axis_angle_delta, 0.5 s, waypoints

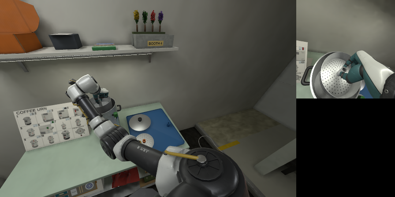R 677 -232 335, 15 11 -98, 60 -80 0, 6, tips 18 31 124, 16 60 126, 7 45 63, -10 43 56, -22 42 51. Base. Head -46 35. Camera 63 -66 747, 56 -59 -58, -72 -69 1

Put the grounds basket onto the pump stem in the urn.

position: 0.0 0.0 -1.3; gripper: 0.0; thumb: 0.0 1.8 -0.6; index: 0.2 -1.7 -0.6; middle: 0.0 0.0 0.0; ring: 0.0 -0.1 0.0; little: 0.0 0.0 0.0
base: 0.0 0.0 0.0
head: 0.1 0.0
